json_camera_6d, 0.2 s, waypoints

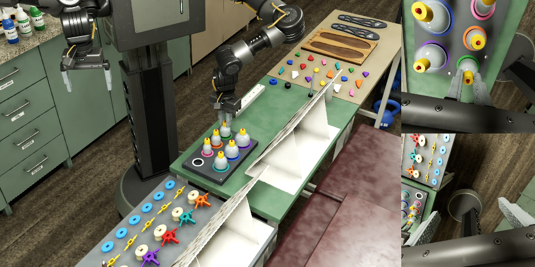R -337 -143 1349, 2 77 64, -100 4 -1, 110. L 92 -41 1679, 3 77 64, -82 -34 46, 20. Base. Camera 1125, -2 -77 -64
{"right": {"position": [-0.337, -0.143, 1.349], "rotation": [0.032, 0.638, -0.770, -0.999, 0.039, -0.010], "gripper": 0.110}, "left": {"position": [0.092, -0.041, 1.679], "rotation": [-0.570, 0.534, -0.624, -0.821, -0.345, 0.455], "gripper": 0.020}, "base": [0.000, 0.000, 0.000]}

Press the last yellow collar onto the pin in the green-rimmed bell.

{"right": {"position": [-0.337, -0.143, 1.349], "rotation": [0.032, 0.637, -0.770, -0.999, 0.038, -0.010], "gripper": 0.110}, "left": {"position": [0.092, -0.041, 1.679], "rotation": [-0.570, 0.534, -0.624, -0.821, -0.345, 0.455], "gripper": 0.034}, "base": [0.000, 0.000, 0.000]}
